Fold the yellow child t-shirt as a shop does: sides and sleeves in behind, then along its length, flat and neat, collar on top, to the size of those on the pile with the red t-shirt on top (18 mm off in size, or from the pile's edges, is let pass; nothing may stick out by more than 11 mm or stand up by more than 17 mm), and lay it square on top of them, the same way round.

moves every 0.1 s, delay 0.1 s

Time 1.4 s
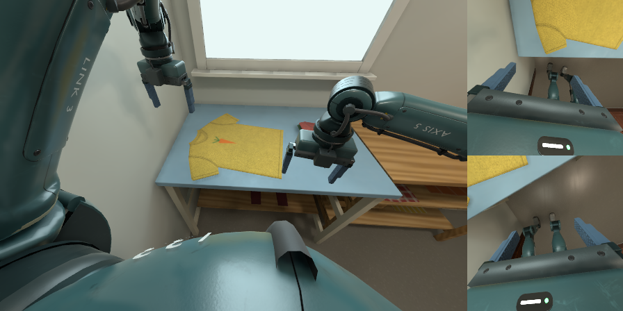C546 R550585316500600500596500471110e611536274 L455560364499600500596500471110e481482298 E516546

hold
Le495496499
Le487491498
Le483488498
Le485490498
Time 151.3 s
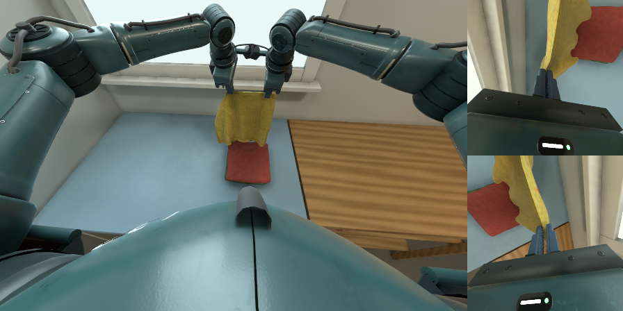C551 R531574380503591541516459590007e583527306 L499573385512592538480539410002e430524322 E505552

R506502513501495500500 L506502509502493499500
R505502513501495500500 L506502509501494500500
R504502512501496500500 L505502509501495500500
R504502511501496500500 L505502507501496500500
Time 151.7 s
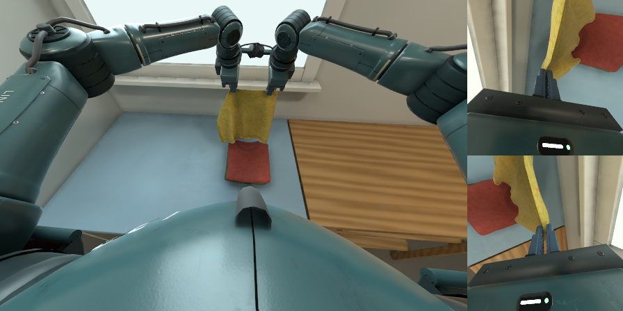C551 R534575387499591542508459591007e582528307 L502573389509591541490542410002e435525323 E505552

R503502509501497500500 L504502507501496500500
R503502508501497500500 L504502506501496500500
R502501505
L501500501
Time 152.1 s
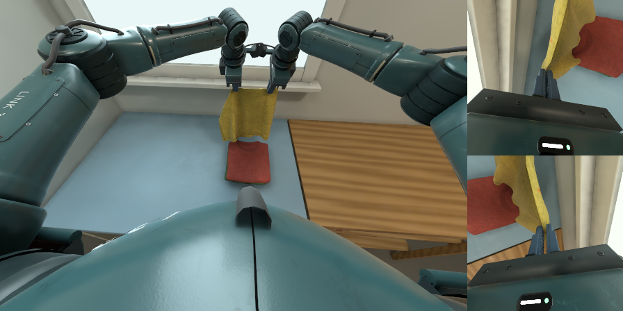C551 R536576391497590542504458591007e581529307 L503574392506590542496543410002e440525323 E505552

hold
hold
hold
hold
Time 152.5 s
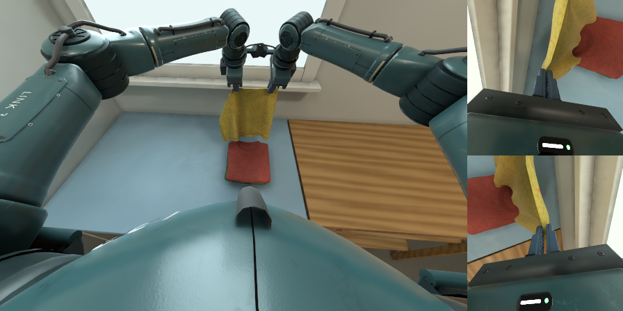C551 R536576391497590543503457590007e581530307 L504574392506590543496543410002e441525323 E505552

hold
hold
hold
hold
hold
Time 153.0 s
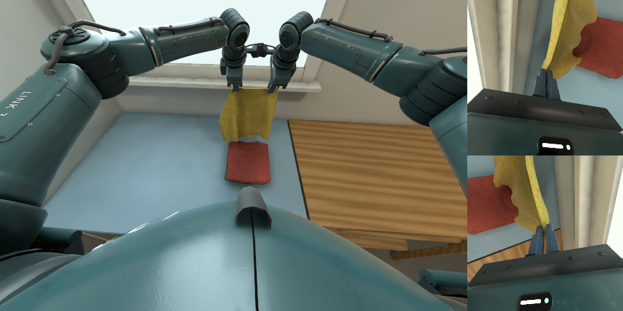C551 R536576391497590543503457590007e581530307 L504574392506590543496543410002e441525323 E505552

hold
hold
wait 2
B499501500
B496504500
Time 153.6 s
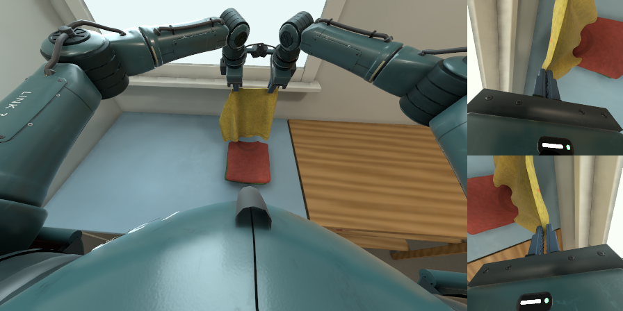C551 R536576391497590543503457590007e581530307 L504574392506590543496543410002e441525323 E505552

B491509500
B485515500
B479520500
B475524500
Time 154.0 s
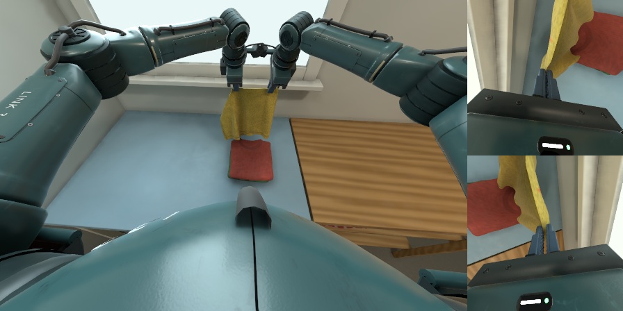C552 R536576391497590543503458590007e581530307 L504574392506590543496543410002e440525323 E505552

B471528500
B468532501
B464534501
B462536500
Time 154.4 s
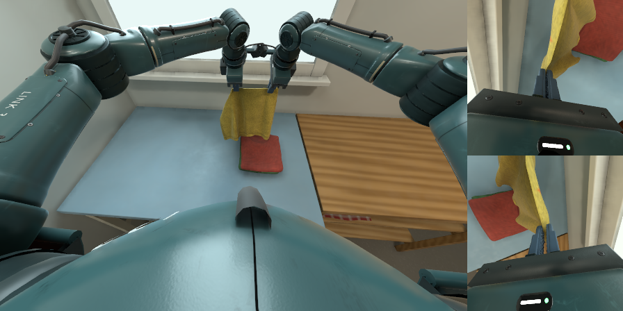C551 R536576391497590543503457590007e583530308 L504574392506590543496543410002e442525324 E505552

B461538500
B461539500
B460539501
B461538501
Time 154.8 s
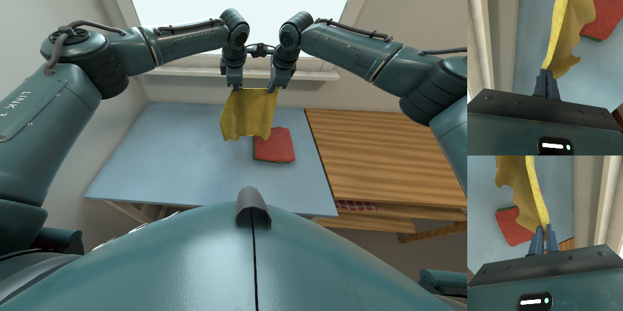C551 R536576391497590543503457590007e583530309 L504574392506590543496543410002e443525325 E505552

B463536500
B465534500
B468531500
B472527500
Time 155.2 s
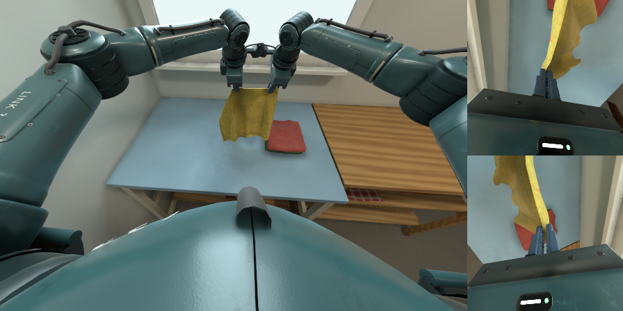C551 R536576391497590543503457590007e583530309 L504574392506590543496543410002e442525324 E505552

B476523500
B481518500
B486513501
B492508500
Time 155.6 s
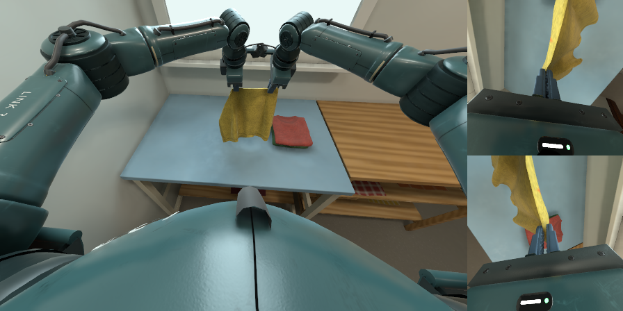C551 R536575391497590543503457590007e582530308 L504574393506590543496543410002e442525324 E505552

hold
hold
hold
hold
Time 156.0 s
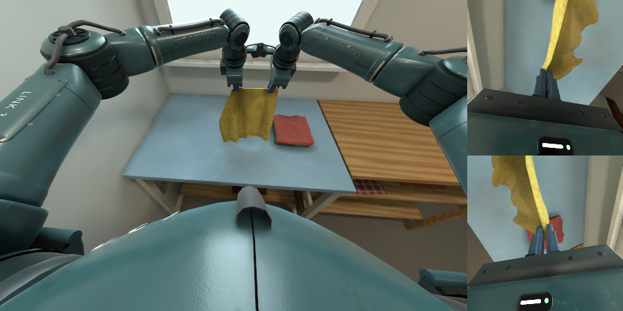C551 R536576391497590543503457590007e581530307 L504574392506590543496543410002e440525323 E505552

hold
hold
hold
hold
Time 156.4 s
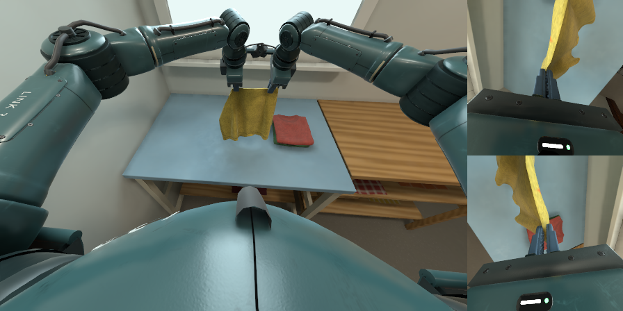C551 R536576391497590543503457590007e581530307 L504574392506590543496543410002e441525323 E505552

hold
hold
hold
hold
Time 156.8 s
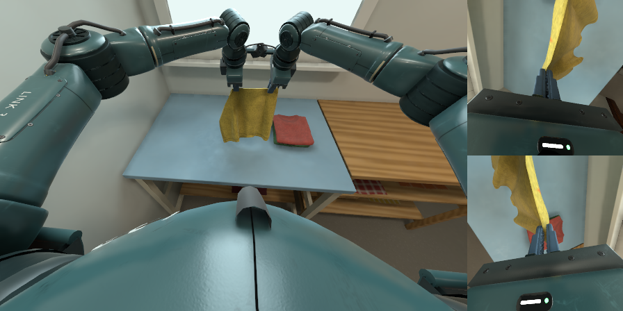C551 R536576391497590543503457590007e581530307 L504574392506590543496543410002e441525323 E505552

hold
hold
hold
hold
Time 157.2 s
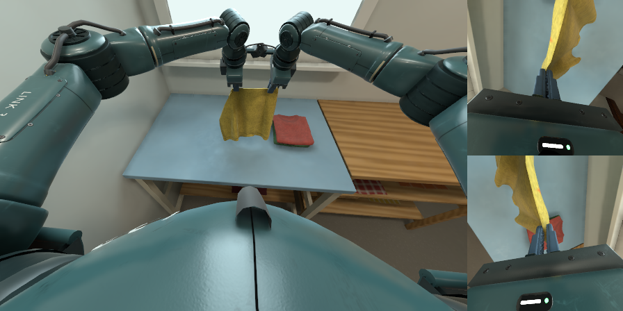C551 R536576391497590543503457590007e581530307 L504574392506590543496543410002e441525323 E505552

hold
hold
hold
hold
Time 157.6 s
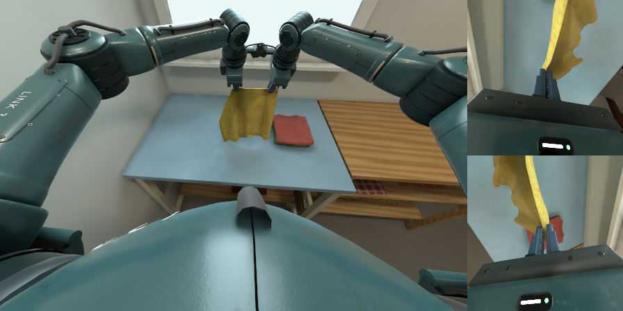C551 R536576391497590543503457590007e581530307 L504574392506590543496543410002e441525323 E505552

hold
hold
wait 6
R500500499 L500500499
R499500496 L499500496
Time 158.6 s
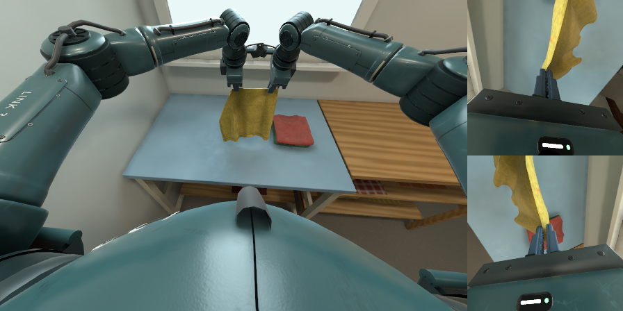C551 R536576391497590543503457590007e581530307 L504574392506590543496543410002e441525323 E505552

R499500492 L498500492
R498500489499500500500 L498500489499500500500
R498500487 L498500488
R498500486498500500500 L497500486498500500500
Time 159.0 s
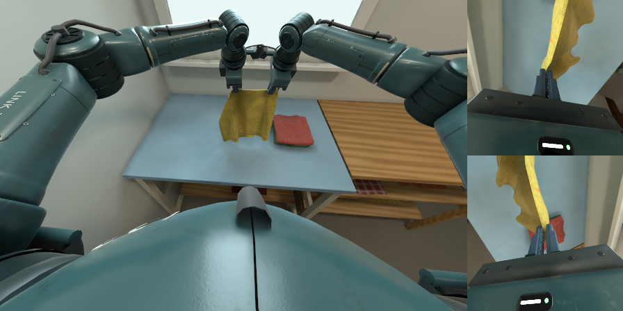C551 R536576389497591542503458591007e583530306 L503574390506590542496543410002e438525323 E505552

R498500485 L497500485
R496500483498500500500 L497501483498500500500
R497501482 L497501482
R497501481498501500500 L496501481498500500500
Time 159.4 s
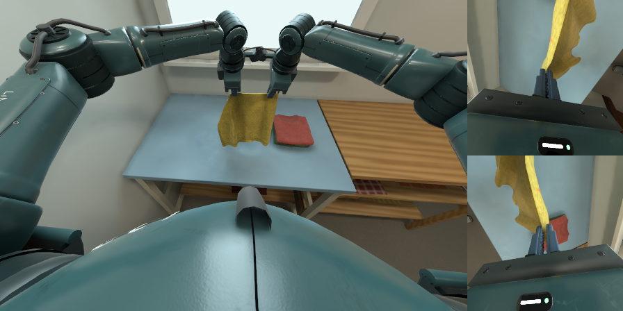C551 R535576383497591541504459591007e586529305 L502574385506591541496541409002e434525322 E505552

R497501479 L496501479498500500500
R496501478498500500500 L496502478498501500500
R496502476498500500500 L496502477498501500500e487496497
R496502475497500500500 L496502476497500500500
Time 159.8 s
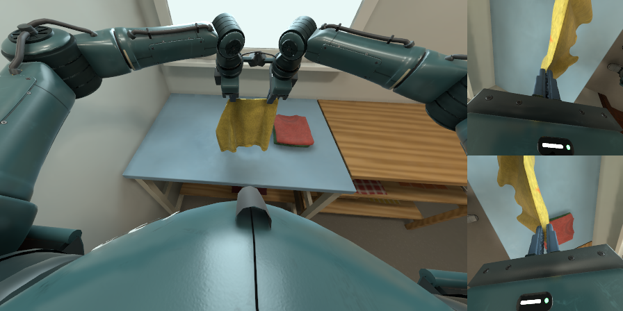C551 R533576375497592539504461592007e590529303 L501575376506592539496539408002e428525322 E505552

R496502474497500500500e509497495 L496502474497500500500
R496502474497501500500e507496496 L496502473497500501500
R496502473498501500500e507497496 L496501473
R496502472498500500500 L496502472497500500500
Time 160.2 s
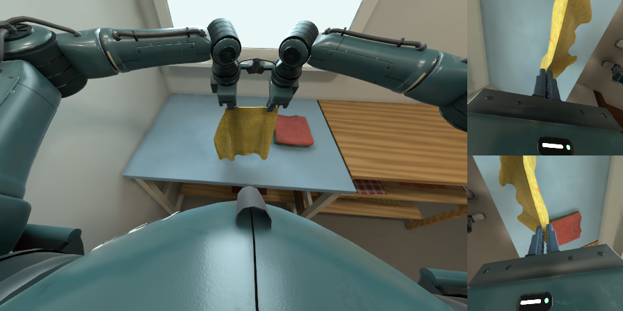C551 R531577363497593535505465593007e594529301 L498576365506593535495535407002e423523320 E505552

R497502471497500500500 L496503471497500500500
R496503470497500500500 L495503470497500500500
R495503469497500500500 L495503469497501500500
R495503467496500500500 L495502467496500500500
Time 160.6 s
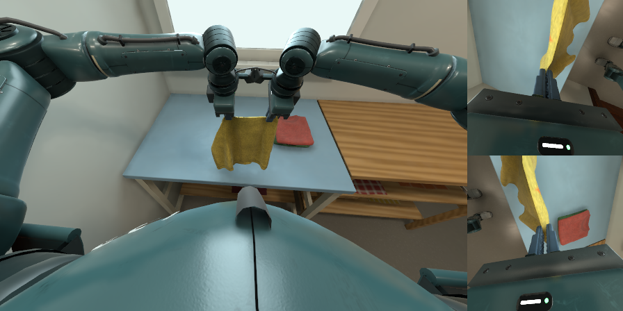C551 R529578352497595532505468594007e597529299 L496577353506595532495532406002e419523319 E505552

R495503464496500500500 L496503464496500500500e493498497
R496503461496500500500 L495503462496500500500e493495496
R496503460496500500500e506496497 L495503460496500500500e493496496
R495503460496500500500 L495503460496500501500e494499498
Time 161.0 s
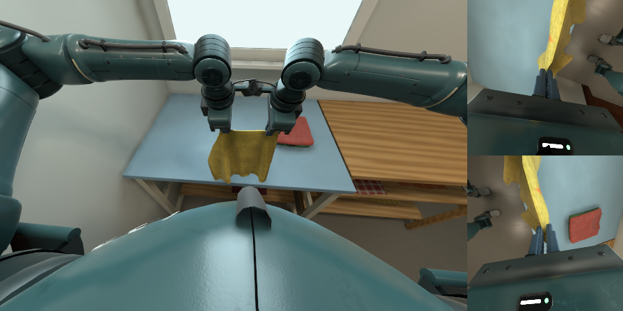C551 R527579337497596528505472596007e599529298 L494578338506596527494528404002e415522318 E505552

R495504461496500500500 L495504461496500501500
R496505463496500500500 L496505464496500500500
R497505467496500500500 L497505468496500500500
R497506473496500500500 L497506474496500500500
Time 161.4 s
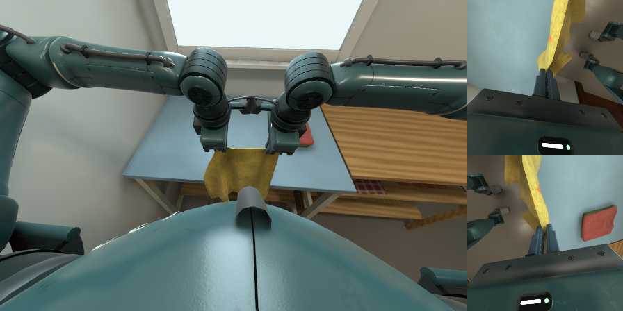C551 R524580321497597523506477597007e600528297 L492579322506597522494523403002e413522317 E505552

R498508479496500500500 L498508480496500500500
R499514486497500500500 L499515487497500500500
R499521492498500500500 L500522492
R499527496 L500528496
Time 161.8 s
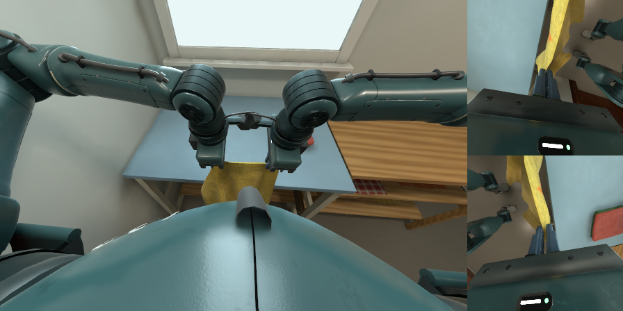C551 R524583312497598519506481598007e600530297 L491582314506598518494518402002e413525317 E505552

R499530499 L500530499
R500527506 L500527506
R501523514 L501522515
R502518522 L501517524e500507500
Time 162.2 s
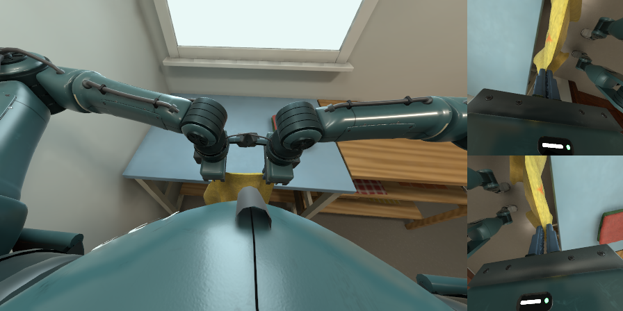C551 R523596311497598518506483598007e600537298 L491595313506598517494518402002e414531318 E505552

R502513527 L502513527e501504501
R502508528 L502507527500500500500e501501501
R502504526 L502504526
R502500524 L502501524
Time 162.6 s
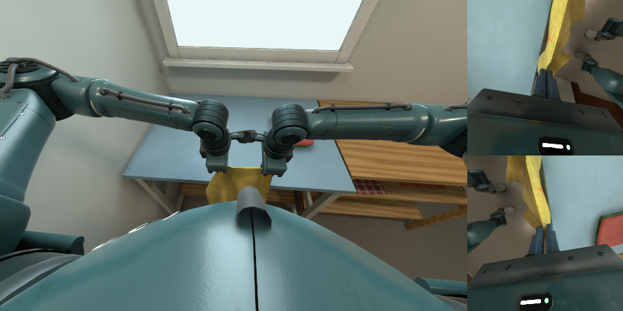C551 R524602320497598517506483598007e599540298 L492601322505598517494517402002e414534318 E505552

R502499523 L502500522
R502499522 L502499521
R501500521 L502499520
R501500519e496496503 L501500519
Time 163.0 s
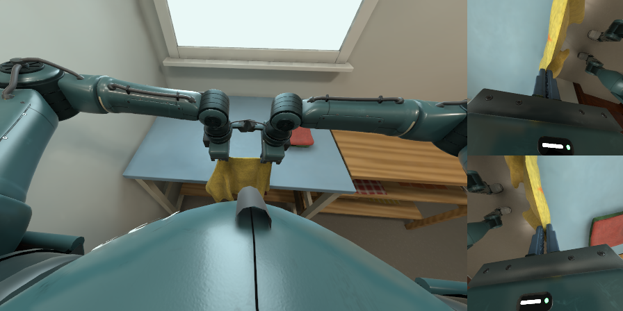C551 R525602330497598517506483598007e598540299 L493601332505598517494517402002e415534319 E505552

R501500519 L501500519
R501499518 L501499518
R501500516 L502499516
R501500515 L502500515
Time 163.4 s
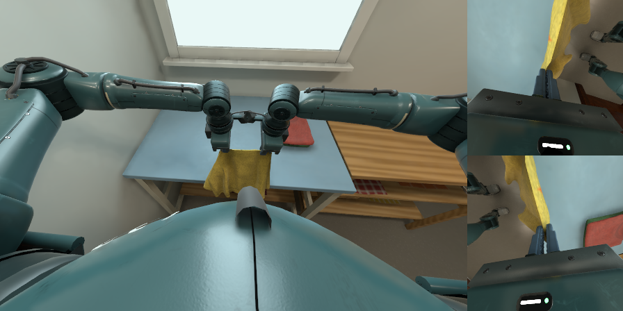C551 R526602338497598517506483598007e596539300 L493601340505598517494517402002e417534319 E505552

R501500514 L501500514
R501499512 L501500512
R501500510 L501500510
R501500506 L500500506e503495502
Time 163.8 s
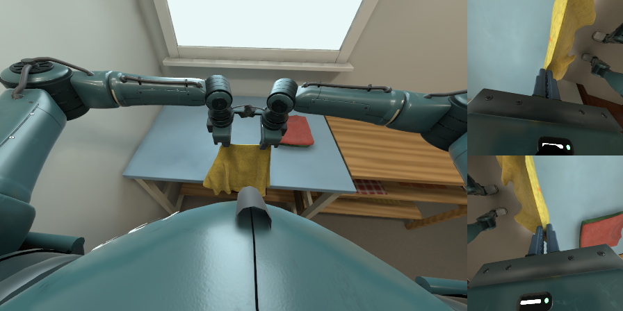C551 R526602344497598517506483598007e594539301 L494601346505598517494517402002e418535320 E505552

R500500502 Le501496500
L500499500
hold
hold
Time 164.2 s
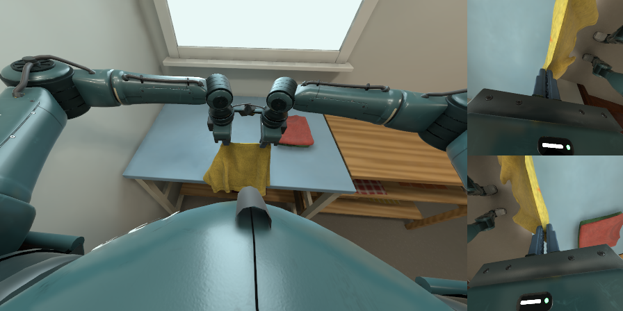C551 R527602346497598518506483598007e594539301 L494601348505598517494518402002e419534320 E505552

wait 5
R500500499 L500500499
R500500497 L499500497 B502501500
R500500495 L499500495 B504501500
R499500494 L499500494 B506500500
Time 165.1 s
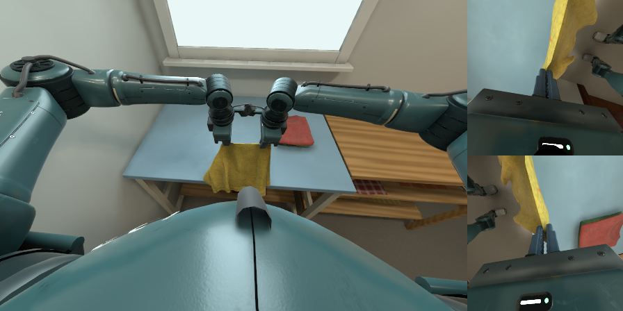C551 R527602346497598518506483598007e594539301 L494601348505598517494518402002e419534320 E505552

R499500493 L499500493 B508500500
R500500491 L500500491 B510500500
R500500489 L499500490 B511500500
R499500488 L499501488 B512500500
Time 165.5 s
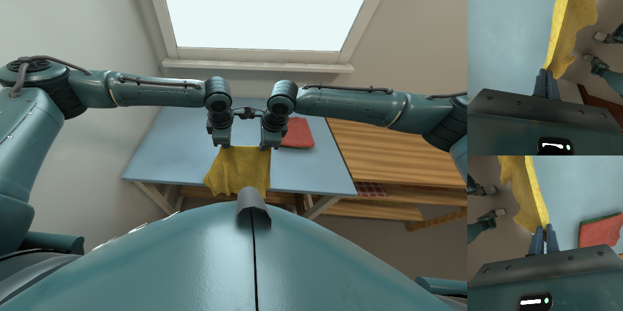C551 R526602343497598518506482598007e595539301 L494601345505598517494518402002e418534320 E505552

R499500487 L499500486 B513500500
R499500486 L499500485 B514500500
R499500485 L498500485 B515500500
R499500484 L499500484 B516500500
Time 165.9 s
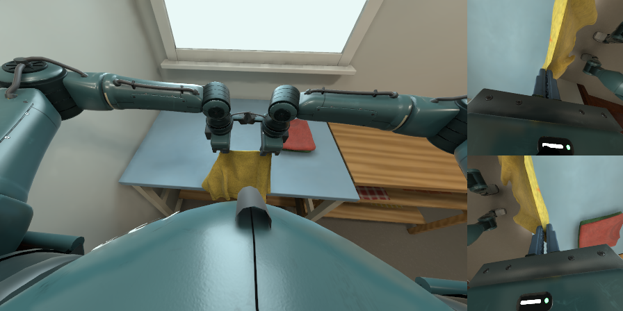C551 R526602337497598518506482598007e596539300 L493601339505598517494518402002e416534319 E505552

R499500483 L499500484 B517500500
R498500483 L499500483 B517500500
R498500483 L498500483 B517500500
R498501483e502498499 L498500483 B517500500
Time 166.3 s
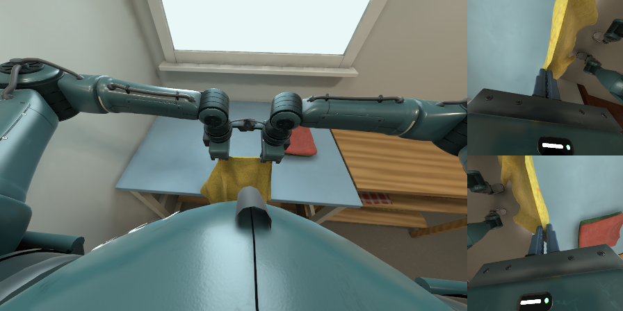C551 R525602331497598518506482598007e598540299 L493601333506598517494518402002e415534319 E505552

R499500483e502496499 L498500483 B517500501
R499500484 L499500484 B517500501
R499500484 L499500484 B516500500
R499501484 L499500485e500497501 B515500500
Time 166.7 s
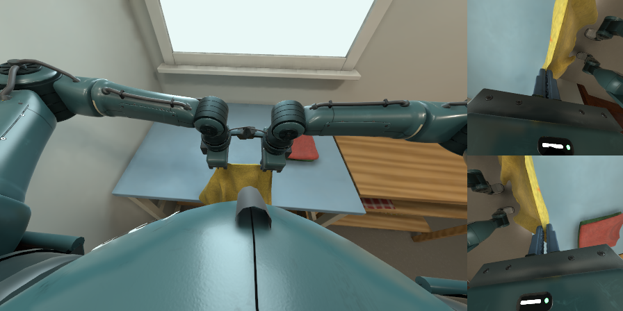C551 R524602324497598518506482598007e599539298 L492601326505598517494518402002e414535318 E505552

R499500486 L499500486 B514500500
R499500487 L499500487 B513500500
R499500488 L499500488 B512500500
R499500489 L499500489 B511500500
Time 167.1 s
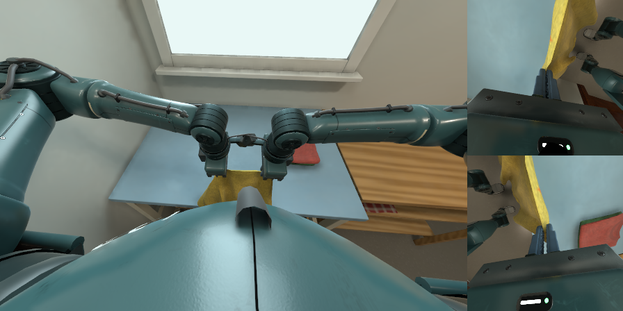C551 R524602317497598518506482598007e599539297 L491601319506598517494518402002e414534318 E505552

R499500491 L499500491 B509500500
R499500493 L499500493 B507500500
R500500495 L499500494 B505500500
R500499496 B504500500
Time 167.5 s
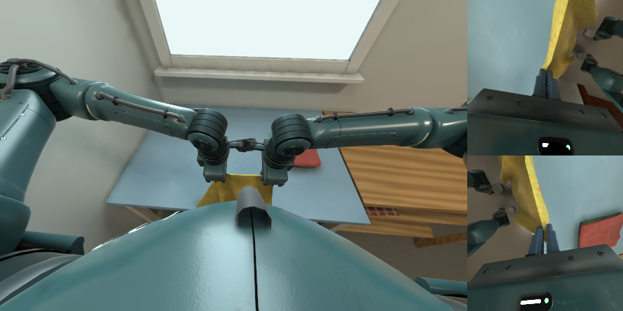C551 R523602314497598518506483598007e599540298 L491601316505598517494517402002e414534318 E505552

L500500498
R500500499
hold
hold
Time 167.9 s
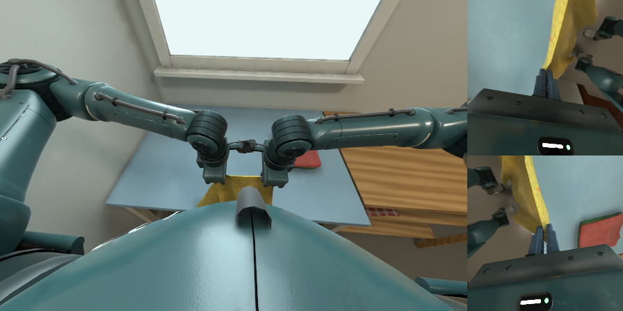C551 R523602313497598518506483598007e599540298 L491601315505598517494517402002e414534318 E505552

hold
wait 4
R500502503 L500502503
R501504507 L501504507
R501505510499500500500 L501506510499500500500
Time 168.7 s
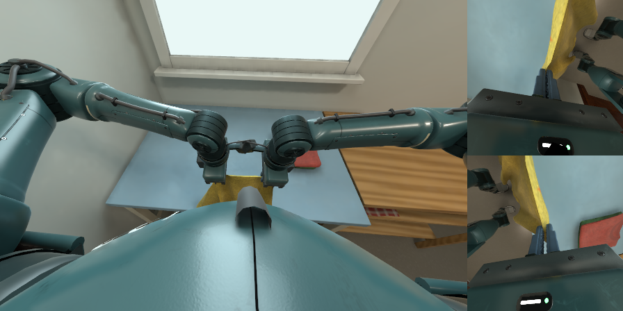C551 R523602313497598518506482598007e599540298 L491601315505598517494517402002e414535318 E505552

R501506511 L501506512
R501508513499500500500 L501507513499500500500
R501509514499501500500 L501508515499500500500
R502510516 L502510516499501500500
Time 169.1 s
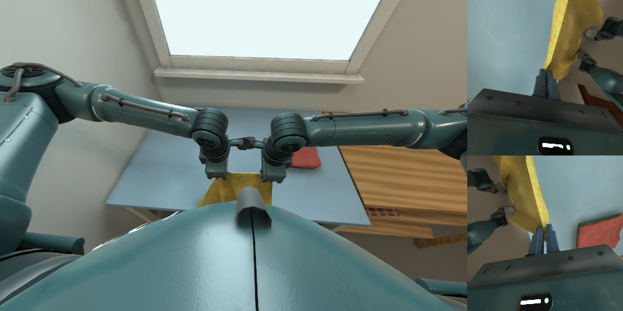C551 R524605318497599517506484598007e599541298 L491604320505599516494516402002e414536318 E505552

R502510518499500500500 L502511517499501500500
R502511519499500500500 L502512518499500500500
R502512520498501500500 L502512520498500500500
R502514520 L502513521
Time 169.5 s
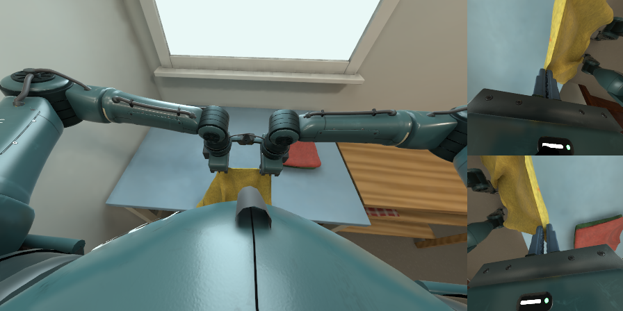C551 R525609325497599515506485599007e598543298 L492608327505599514493514401002e415538319 E505552

R501514521499500501500 L502514522498501500500
R501515521499500501500 L502515522
R502516522498501500500 L501516522499500500500
R502517522498501500500 L502517522498500500500
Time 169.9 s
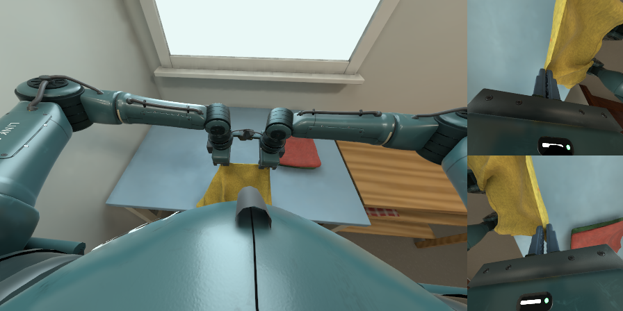C551 R526616333496599512507488599007e596546299 L493614336505599511492512401002e418542319 E505552

R502517522498500500500 L502517522
R502517522 L502518522498501500500e513506503
R501518522498500500500 L502518522498501500500
R501519521 L501518522498500500500
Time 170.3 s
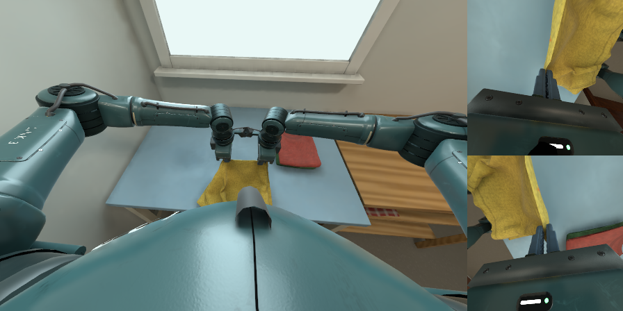C551 R527623342496599509508491599007e591550301 L494622345505600508492509401002e422545320 E505552

R501518521498501500500 L502519521498500500500
R502518520e485506505 L501518521
R502518519498500501500 L502518519499500500500
R501517519 L502517518498500500500
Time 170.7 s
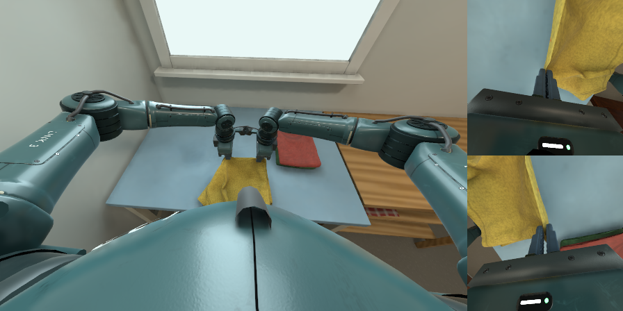C551 R527631351496600506509494599007e585554303 L495629354505600505491506401002e428550320 E505552

R501516518499500500500 L501516518
R501515516498501500500 L501515517498500500500
R501514515497501500500 L501515515498500500500
R501514514497500500500 L501513514497500500500
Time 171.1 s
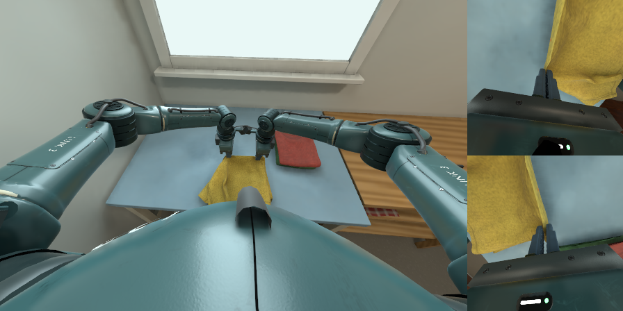C551 R528637358496600503509497600007e578557304 L496636361505600503491503400002e434555320 E505552

R501513512498500500500 L501512513497500500500
R501511511498500500500 L501511512498500501500
R500510510498500500500 L501510510498500501500
R500508508498500500500 L501508508498500500500
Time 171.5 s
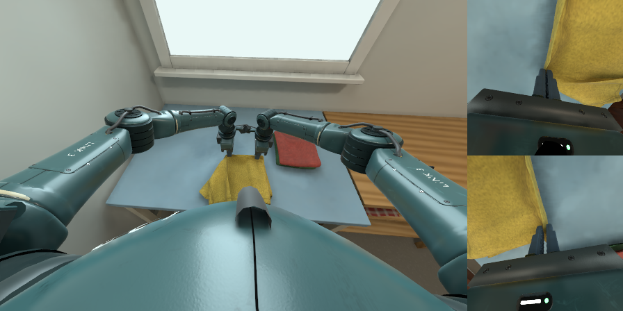C551 R529643364496600499509501600007e569561305 L496642367504600498491499400002e443559319 E505552

R501506507 L501506507
R501504504
R500502501500500500500
L500500500
